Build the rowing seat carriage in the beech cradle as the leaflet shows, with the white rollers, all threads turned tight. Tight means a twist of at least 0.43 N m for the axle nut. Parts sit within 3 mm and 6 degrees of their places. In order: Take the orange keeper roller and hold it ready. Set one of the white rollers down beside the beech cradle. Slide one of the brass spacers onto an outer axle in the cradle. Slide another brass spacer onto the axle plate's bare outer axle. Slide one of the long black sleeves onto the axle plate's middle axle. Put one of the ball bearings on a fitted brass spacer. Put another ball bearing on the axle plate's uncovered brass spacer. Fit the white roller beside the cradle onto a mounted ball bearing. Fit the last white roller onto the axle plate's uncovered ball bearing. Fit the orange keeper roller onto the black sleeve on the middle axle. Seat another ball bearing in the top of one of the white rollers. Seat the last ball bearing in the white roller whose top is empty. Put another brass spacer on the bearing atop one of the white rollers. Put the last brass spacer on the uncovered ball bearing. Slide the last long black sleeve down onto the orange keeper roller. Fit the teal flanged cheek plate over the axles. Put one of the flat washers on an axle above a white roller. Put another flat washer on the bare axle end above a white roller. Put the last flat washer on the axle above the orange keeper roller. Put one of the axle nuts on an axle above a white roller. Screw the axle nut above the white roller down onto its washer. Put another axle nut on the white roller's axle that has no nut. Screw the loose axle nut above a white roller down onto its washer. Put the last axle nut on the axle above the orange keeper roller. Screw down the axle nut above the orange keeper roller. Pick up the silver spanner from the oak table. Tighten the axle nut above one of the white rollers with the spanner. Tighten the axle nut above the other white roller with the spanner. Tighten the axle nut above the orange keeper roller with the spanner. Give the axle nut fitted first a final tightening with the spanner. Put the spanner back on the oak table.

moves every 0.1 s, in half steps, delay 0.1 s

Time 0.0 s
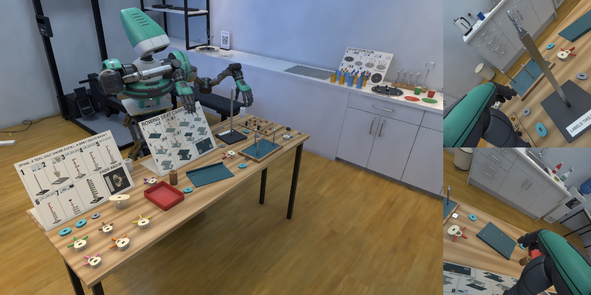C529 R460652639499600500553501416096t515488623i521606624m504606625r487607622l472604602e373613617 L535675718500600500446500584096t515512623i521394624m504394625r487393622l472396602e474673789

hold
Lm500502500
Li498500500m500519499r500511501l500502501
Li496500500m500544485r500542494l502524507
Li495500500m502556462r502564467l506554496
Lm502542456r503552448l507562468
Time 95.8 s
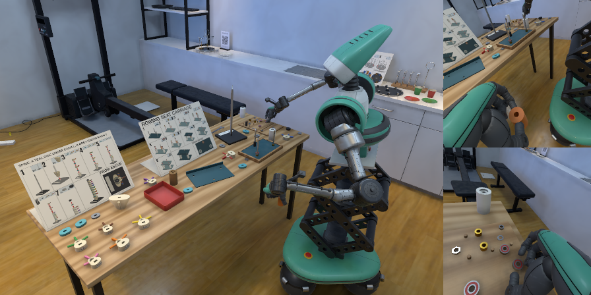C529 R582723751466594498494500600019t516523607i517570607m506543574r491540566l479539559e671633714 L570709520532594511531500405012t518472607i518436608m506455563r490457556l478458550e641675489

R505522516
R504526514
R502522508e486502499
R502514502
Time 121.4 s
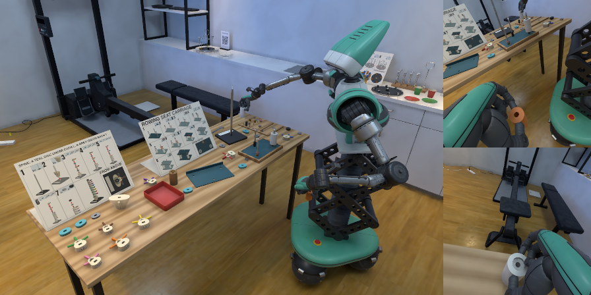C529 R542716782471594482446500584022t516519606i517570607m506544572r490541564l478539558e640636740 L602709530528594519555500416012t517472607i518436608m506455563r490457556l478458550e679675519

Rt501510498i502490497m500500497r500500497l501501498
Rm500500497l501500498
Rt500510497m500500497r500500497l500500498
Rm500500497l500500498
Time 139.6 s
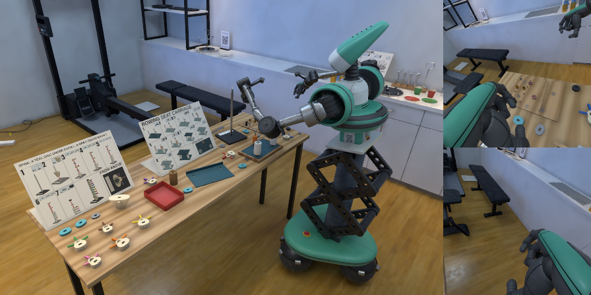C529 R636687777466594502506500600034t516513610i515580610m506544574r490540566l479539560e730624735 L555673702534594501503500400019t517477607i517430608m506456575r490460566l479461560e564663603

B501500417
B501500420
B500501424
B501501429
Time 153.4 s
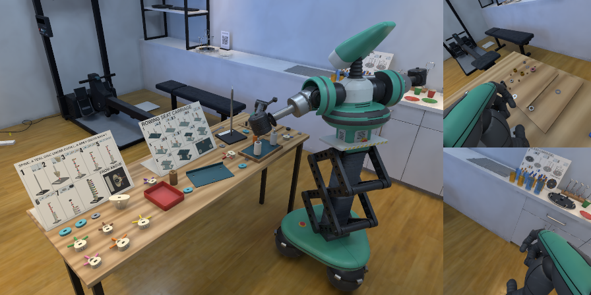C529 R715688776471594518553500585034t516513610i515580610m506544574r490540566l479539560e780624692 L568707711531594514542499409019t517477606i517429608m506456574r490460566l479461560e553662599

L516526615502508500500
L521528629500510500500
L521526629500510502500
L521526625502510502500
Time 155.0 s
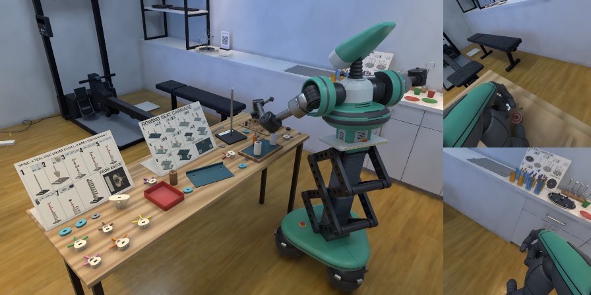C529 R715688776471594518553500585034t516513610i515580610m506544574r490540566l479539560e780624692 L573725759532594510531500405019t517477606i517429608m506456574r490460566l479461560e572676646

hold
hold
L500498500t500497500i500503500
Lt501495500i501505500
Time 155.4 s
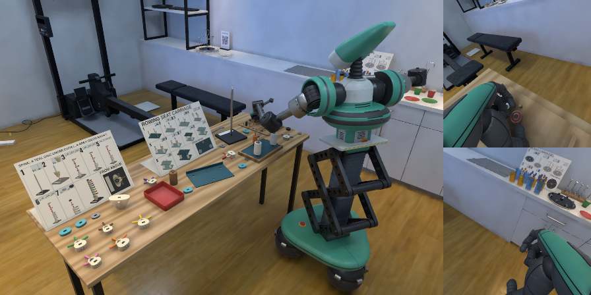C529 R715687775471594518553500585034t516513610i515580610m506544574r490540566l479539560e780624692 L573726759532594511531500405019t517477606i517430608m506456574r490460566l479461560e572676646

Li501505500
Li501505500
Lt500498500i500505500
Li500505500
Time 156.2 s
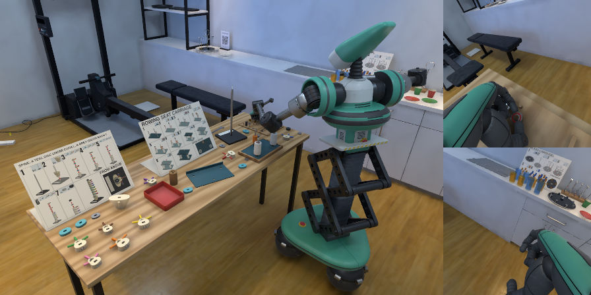C529 R715687775471594518553500585034t516513610i515580610m506544574r490540566l479539560e780624692 L573726759532594511531500405008t517471607i518440609m506456574r490460566l479461560e572676646

Lt501496498i501504497m500500497r500500497l500500497
Lt500497498
Lt500495498i501506497m500500497r500500497
Lt500496498m500500497r500500497l501499497
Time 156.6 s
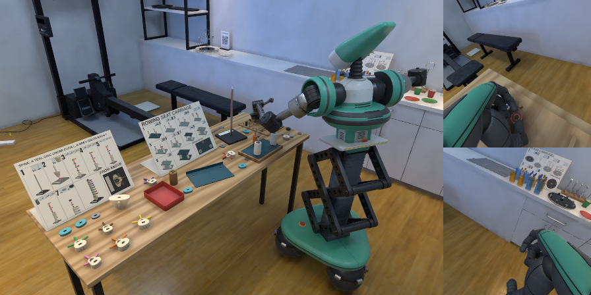C529 R715687775471594518553500585034t516513610i515580610m506544574r490540566l479539560e780624692 L573726759532594511531500405007t518470607i518439608m507456571r490460563l479461557e572676646

Li501506498m500500497
Lm500500497r500500497
Lm500500497r500500497l500500498
hold
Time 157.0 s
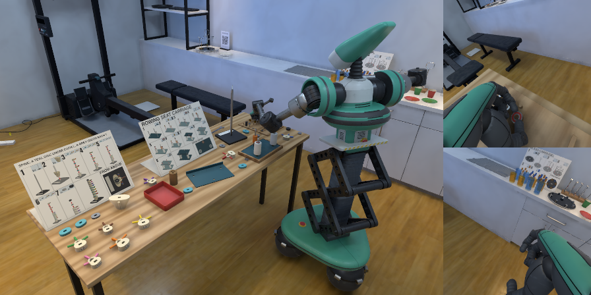C529 R715687775471594518553500585034t516513610i515580610m506544574r490540566l479539560e780624692 L573726759532594511531500405007t518470607i518439608m507456567r490460560l479460554e572676646

Lm500500497r500499497l500500498
hold
hold
L498480498500502500500m500499498r499499499l500499499
L496456494500508500500
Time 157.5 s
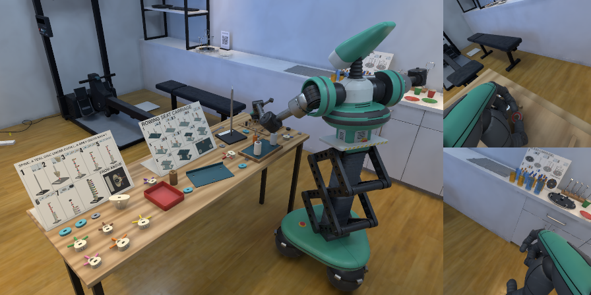C529 R715688776471594518553500585034t516513610i515580610m506544574r490540566l479539560e780624692 L573725759532594510531500405007t518470607i518439609m507456564r490459557l479460552e572676646

L485434485500520500500
L479426467500536500500r500498499l500499499
L472420441500550500500
L475418415500560500500
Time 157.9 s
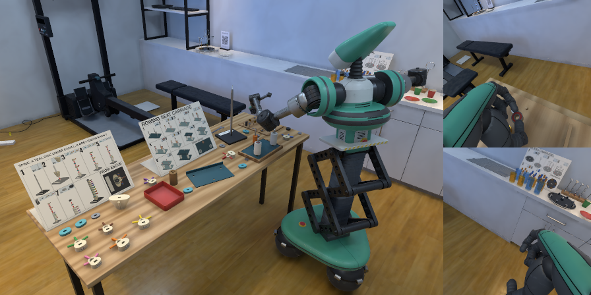C529 R715688776471594518553500585034t516513610i515580610m506544574r490540566l479539560e780624691 L569711752533594503509500400007t518469607i518439609m507455563r490457556l478458551e565671643

L486434390500558498500
L500452376500552498500
L507464368498546498500
L511466368498544498500
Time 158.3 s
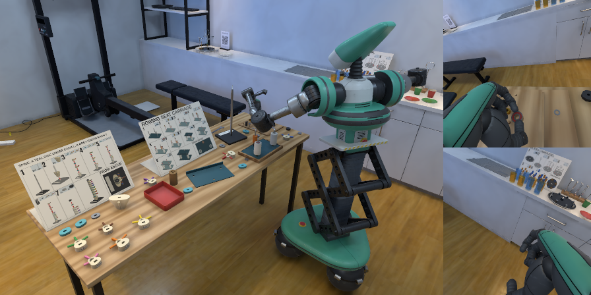C529 R715688775471594518553500585034t516513610i515580610m506544574r490540566l479539560e780624691 L568700728532595492473501404007t518469607i518439609m507455563r490457556l478458551e556667627

L513470365498538498500e466466401
L515476367498532498500e470454395
L516482383498522498500e476448403
L516486399498516496500e481434413
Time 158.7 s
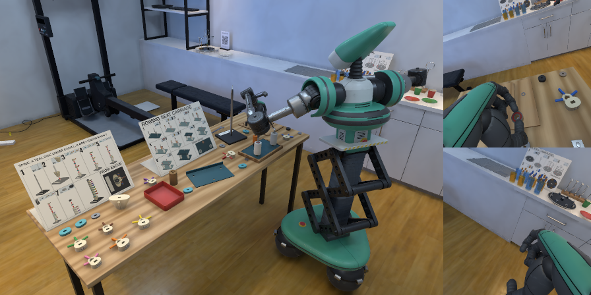C529 R715687775471594518553500585034t516513610i515580610m506544574r490540566l479539560e780624691 L571695702529595485452500412007t518469607i518439609m507455563r490457556l478458551e550659606

L519490411496512496500e491446422
L521492413498508498500e517496425
L521496411498504498500e545548424
L519496409e557558426
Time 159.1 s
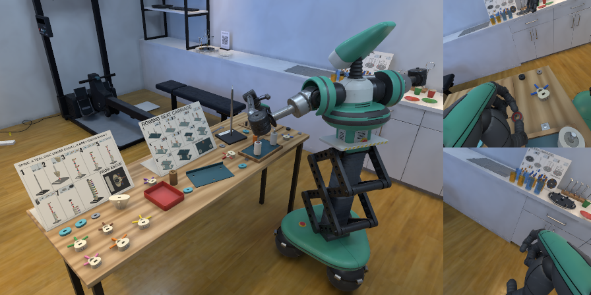C529 R715688776471594518553500585034t516513610i515580610m506544574r490540566l479539560e780624692 L575693684529594483447501415007t518469607i518439609m507455563r490457556l478458551e553657590

L517496417
L514500433
L507500462
L501500486498500500500
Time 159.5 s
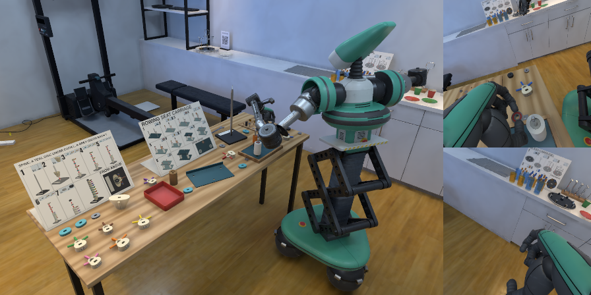C529 R715687775471594518553500585034t516513610i515580610m506544574r490540566l479539560e780624691 L578693670529594483447501415007t518469607i518439609m507455563r490457556l478458551e563664579

hold
L500500500498500500500t499498498i500505497m500500501r500500501l500500501
Lt499499499i500504498m500501502r500501502l501501502
L504500498m500501503r500501503l501501503
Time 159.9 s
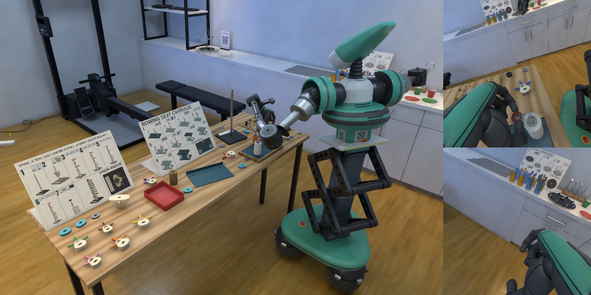C529 R715687776471594518553500585034t516513610i515580610m506544574r490540566l479539560e780624692 L578693670529594482447500415007t518469607i518439609m507455564r490457557l478459552e563664579

L516500491i501505498m500501503r500501503
L525500483m500500503
L523506483
L516512489
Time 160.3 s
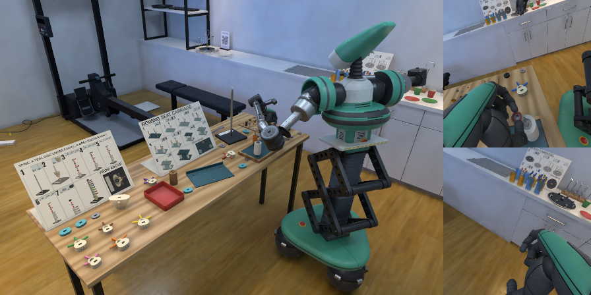C529 R715687776471594518553500585034t516513610i515580610m506544574r490540566l479539560e780624692 L581693668529594482447500415007t518470607i518439609m507456567r490458559l479459554e564664577

L506514496
L502512498
L500508500
hold
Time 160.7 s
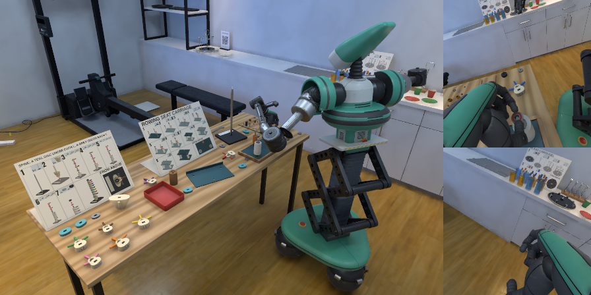C529 R715687776471594518553500585034t516513610i515580610m506544574r490540566l479539560e780624692 L583696667529594482447500415007t518470607i518439609m507456568r490458559l479459554e566666576

hold
L500502500
L500512500
L500522498
L500528498
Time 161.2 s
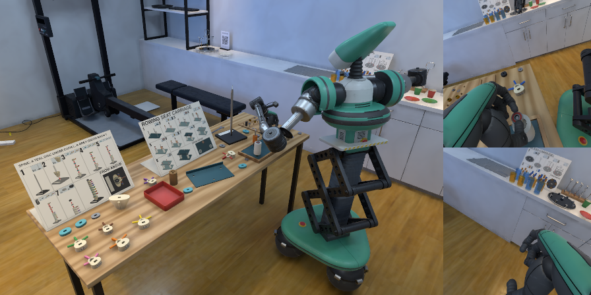C529 R715687775471594518553500585034t516513610i515580610m506544574r490540566l479539560e780624692 L583697667529594482447500415007t518470607i518439609m507456568r490458559l479459554e567666575

L500530500t500499499i501503498r500500501l500500501
L500520500i500501500r500500501
Lt500501500i500499500r500500499l500500499
Lt500502500i500498500r500500499l500500499
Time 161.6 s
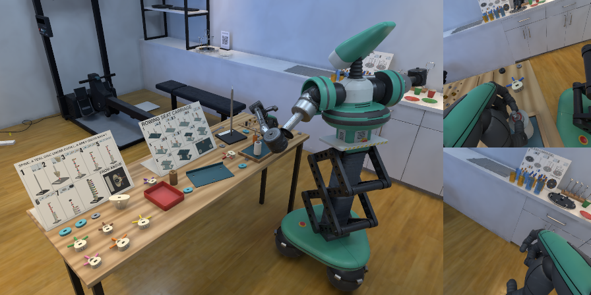C529 R715687775471594518553500585034t516513610i515580610m506544574r490540566l479539560e780624692 L582702667529594482447500415007t518470607i518439609m507456568r490458560l478459555e568667575

Lt500503501i500498500
Lt499506500i499493499m500500502r500500502l500500502
Lt499506499i499492499m500501504r500502503
Lt499504499m500501505r500502504
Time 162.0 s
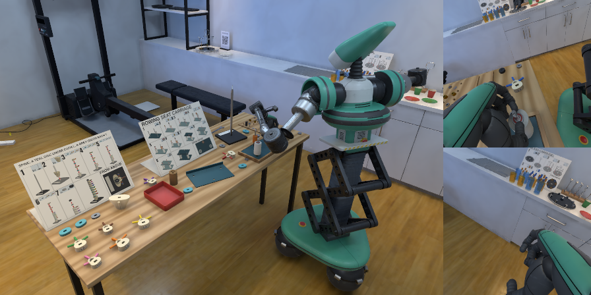C529 R715687775471594518553500585034t516513610i515580610m506544574r490540566l479539560e780624692 L582702667529594482447500415014t517474607i518434608m507456569r490458560l478459555e568667575

Lm500500504r500502503l500500502
Lr500500502
Lr500500502
Lm500500501l500500501
Lr500500502l501501503
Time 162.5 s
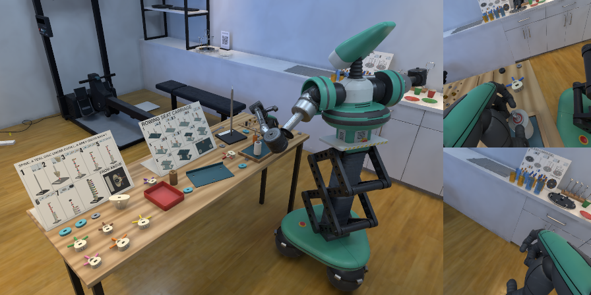C529 R715687775471594518553500585034t516513610i515580610m506544574r490540566l479539560e780624692 L583702667529594482447500415019t517477606i517429608m507456574r490460565l478460557e568667575

hold
Ll501500501
Ll500501500
hold
L498496502
L492480506
L483464515500496500500t501497500i500503500
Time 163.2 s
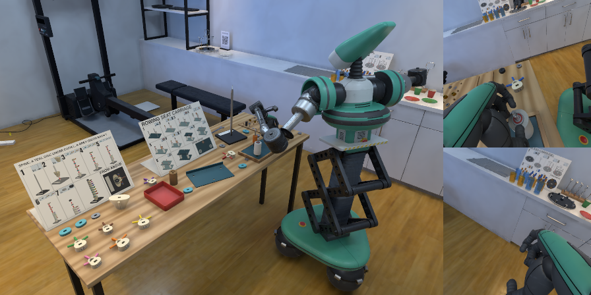C529 R715687775471594518553500585034t516513610i515580610m506544574r490540566l479539560e780624692 L582702667529594482447500415019t517477606i517429608m507456574r490460566l478461559e567666576

L467470539500482500500t500498499i500502499
L456490568500466500500t500496499i500504499m500500497r500500498l501499498
L455520592500448500500t500501500i500501500m499500500r500499500l501500500e471492535
L458542608500434500500t500499500i500502500m499500500r500499499e477498537
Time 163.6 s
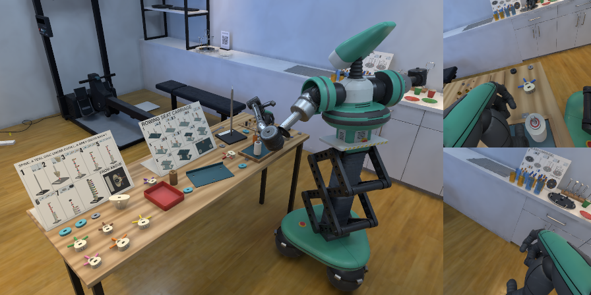C529 R715687775471594518553500585034t516513610i515580610m506544574r490540566l479539560e780624692 L575697677531594486462500408015t517474606i517433607m507456573r490460565l479461558e561665582

L462550615500426500500t500500501i500500501m500500502r500500501e482508545
L464546619502424502500t500499500i500502500m500500501e490522556
L470544621502424504500i500499500e501540570
L474538625502424502500e519560585
